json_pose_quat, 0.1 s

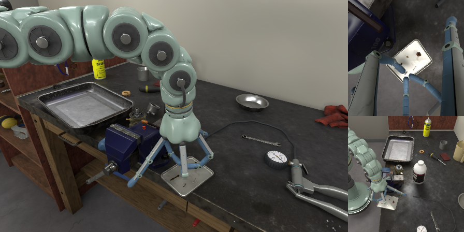R 299 -628 35, 8 -8 -99, -62 -79 1, 13, tips 0 -13 166, 138 -45 166, 8 10 166, -8 10 166, -136 -44 168. Camera -115 -677 456, 84 16 -51, 21 -98 3
{"arm": {"position": [0.299, -0.628, 0.035], "rotation": [0.026, 0.944, -0.326, 0.052], "gripper": 0.013, "thumb": [0.000, -0.013, 0.166], "index": [0.138, -0.045, 0.166], "middle": [0.008, 0.010, 0.166], "ring": [-0.008, 0.010, 0.166], "little": [-0.136, -0.044, 0.168]}}

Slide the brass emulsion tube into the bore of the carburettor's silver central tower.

{"arm": {"position": [0.300, -0.626, 0.027], "rotation": [0.025, 0.944, -0.326, 0.049], "thumb": [0.000, -0.012, 0.166], "index": [0.139, -0.045, 0.165], "little": [-0.140, -0.045, 0.164]}}
